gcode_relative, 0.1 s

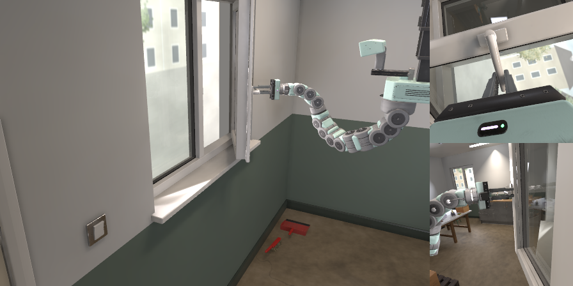R 845 72 1528, 88 48 0, 0 0 100, 16. Base. Camera 131 1888 1867, 45 -84 -32, -88 -47 0

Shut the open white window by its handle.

G91 G1 X18.0 Y9.6 Z0.5 A0.0 B0.0 C-2.8 S0.4
